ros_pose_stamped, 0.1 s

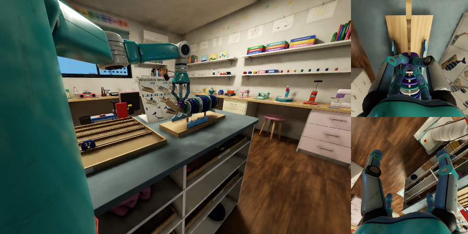R 372 -196 1179, 0 0 -100, 0 100 0, 126, tips 0 -73 123, 72 0 123, 0 72 123, -72 0 123. L 521 518 998, 2 0 -100, -74 67 -1, 6, tips 0 10 122, 10 0 122, 0 -9 122, -9 0 122. Base. Head 52 17. Camera 135 73 1088, 59 75 -30, 78 -62 0
right_pose: {position: {x: 0.3716, y: -0.1960, z: 1.1789}, orientation: {x: 0.000, y: -1.000, z: -0.001, w: 0.001}}
right_gripper: {position: 0.1261}
right_thumb: {thumb_x: 0.0000, thumb_y: -0.0726, thumb_z: 0.1232}
right_index: {index_x: 0.0724, index_y: 0.0000, index_z: 0.1233}
right_middle: {middle_x: 0.0000, middle_y: 0.0724, middle_z: 0.1233}
right_ring: {ring_x: -0.0724, ring_y: 0.0000, ring_z: 0.1233}
left_pose: {position: {x: 0.5209, y: 0.5176, z: 0.9980}, orientation: {x: -0.404, y: 0.915, z: -0.003, w: 0.009}}
left_gripper: {position: 0.0058}
left_thumb: {thumb_x: 0.0000, thumb_y: 0.0101, thumb_z: 0.1219}
left_index: {index_x: 0.0104, index_y: 0.0000, index_z: 0.1218}
left_middle: {middle_x: 0.0000, middle_y: -0.0091, middle_z: 0.1223}
left_ring: {ring_x: -0.0091, ring_y: 0.0000, ring_z: 0.1217}
base: {forward: 0.0000, left: 0.0000, turn_left: 0.000}
head: {pan: 0.901, tilt: 0.302}

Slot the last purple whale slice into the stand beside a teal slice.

left_pose: {position: {x: 0.5209, y: 0.5184, z: 0.9875}, orientation: {x: -0.404, y: 0.915, z: 0.003, w: 0.010}}
left_gripper: {position: 0.0000}
left_thumb: {thumb_x: 0.0000, thumb_y: -0.0049, thumb_z: 0.1124}
left_index: {index_x: -0.0126, index_y: 0.0000, index_z: 0.1058}
left_middle: {middle_x: 0.0020, middle_y: 0.0129, middle_z: 0.1072}
left_ring: {ring_x: 0.0123, ring_y: 0.0000, ring_z: 0.1065}
